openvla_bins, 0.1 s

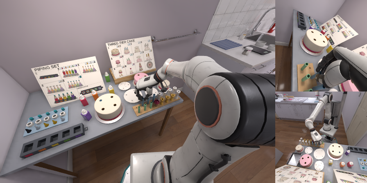R 40 48 738, 0 70 72, -96 -19 19, 5, tips 22 53 176, 33 78 178, 9 81 178, -14 58 86, -30 58 78. Base. Camera 1460, 0 -70 -72

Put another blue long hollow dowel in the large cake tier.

128 128 128 128 128 128 0 128 128 128 128 128 128 128 128 128 128 128 127 128 128 128 128 128 128
